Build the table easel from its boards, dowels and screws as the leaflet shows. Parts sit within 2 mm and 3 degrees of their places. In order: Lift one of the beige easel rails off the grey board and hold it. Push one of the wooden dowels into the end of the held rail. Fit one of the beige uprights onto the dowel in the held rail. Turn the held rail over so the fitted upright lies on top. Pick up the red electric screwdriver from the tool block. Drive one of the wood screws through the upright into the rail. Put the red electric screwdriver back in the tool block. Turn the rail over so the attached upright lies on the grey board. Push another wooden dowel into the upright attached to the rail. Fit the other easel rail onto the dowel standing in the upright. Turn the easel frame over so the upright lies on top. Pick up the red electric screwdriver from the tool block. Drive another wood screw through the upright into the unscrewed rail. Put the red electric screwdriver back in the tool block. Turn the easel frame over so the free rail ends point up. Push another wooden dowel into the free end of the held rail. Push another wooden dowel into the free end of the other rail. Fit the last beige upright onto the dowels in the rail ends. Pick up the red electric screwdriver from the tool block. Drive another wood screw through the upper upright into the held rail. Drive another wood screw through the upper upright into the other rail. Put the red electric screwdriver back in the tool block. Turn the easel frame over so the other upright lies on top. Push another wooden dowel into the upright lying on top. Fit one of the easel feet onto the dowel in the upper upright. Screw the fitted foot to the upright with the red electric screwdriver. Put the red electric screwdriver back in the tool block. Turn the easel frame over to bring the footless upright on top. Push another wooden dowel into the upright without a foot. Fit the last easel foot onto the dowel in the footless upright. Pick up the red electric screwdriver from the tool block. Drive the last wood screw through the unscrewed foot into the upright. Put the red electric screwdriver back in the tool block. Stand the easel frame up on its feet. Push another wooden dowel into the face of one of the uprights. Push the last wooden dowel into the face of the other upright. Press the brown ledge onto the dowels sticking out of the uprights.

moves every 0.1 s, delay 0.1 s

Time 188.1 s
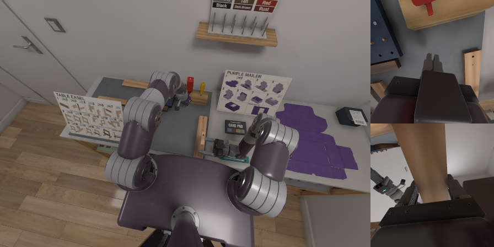C563 R520696318401498517483501401070e581630316 L504709393512597520584501446006e484598340 E510562

L546497479
L546498479
L544501480500501500500
L538504482500502500500
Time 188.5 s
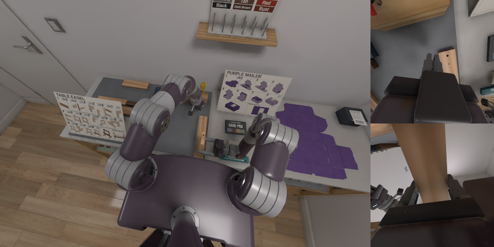C563 R519696319401498517483501401070e581630316 L524709384512597520583501445006e496598334 E510562

L523509489
L507514496
L499511499
L498504500500500499500
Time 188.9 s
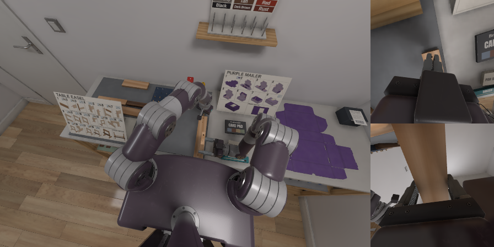C563 R519696318401498517483501401070e581629316 L533714380513597520583501444006e500604332 E510562

L499501499
hold
hold
hold
